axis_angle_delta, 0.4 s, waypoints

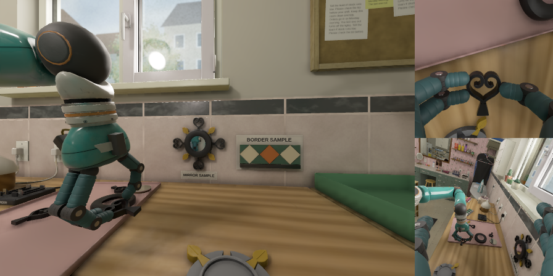R 426 -204 1363, 5 100 -7, 95 -2 32, 126, tips 0 -75 146, 12 74 147, -12 74 147. L 421 193 919, 26 -2 -97, 95 -17 26, 33, tips 0 26 130, 12 -24 131, -12 -24 131. Base. Head 6 0. Camera 192 10 1040, 99 11 0, 11 -99 0

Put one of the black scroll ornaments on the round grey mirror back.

right position: 0.0 0.0 0.0; rotation: 0.26 -0.88 -0.39 0.1
left position: -4.5 -8.3 -1.4; rotation: -0.06 0.82 0.57 15.6; gripper: 1.9; thumb: 0.0 -0.4 -0.2; index: 0.0 0.5 -0.1; middle: 0.0 0.4 -0.1
base: 0.0 0.0 0.0
